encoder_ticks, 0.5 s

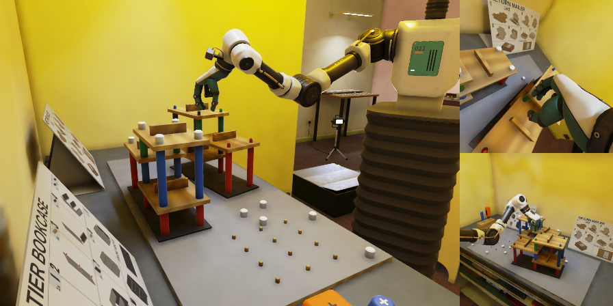R joints 52 28 62 -19 -104 63, 517 -569 294, -1 -1 -100, -1 -100 1, 30, tips 15 24 124, 24 69 125, 6 69 125, -10 41 66, -22 39 59. Torso joints 447. Base. Camera 1311 93 450, -78 -55 -30, -58 81 1
2645,2367,2758,1830,867,2760,30,15,24,124,24,69,125,6,69,125,-10,41,66,-22,39,59,447,0,0,2048

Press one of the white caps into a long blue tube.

2604,2243,2740,1784,959,2763,31,15,24,124,23,70,125,6,69,125,-10,41,66,-21,39,59,447,0,0,2048
